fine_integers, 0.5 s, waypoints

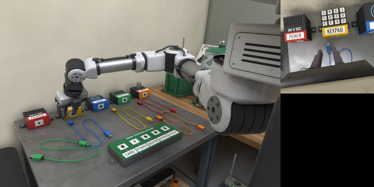R 821 171 908, 44 3 -90, 10 -100 2, 32. Base. Camera 75 409 1286, 72 -59 -36, -62 -78 3
82051,17125,90797,-30508,-1530,-7055,3240,0,0,0

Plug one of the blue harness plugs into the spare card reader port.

82172,16873,87038,-30674,-123,-7238,3240,-3,3,0
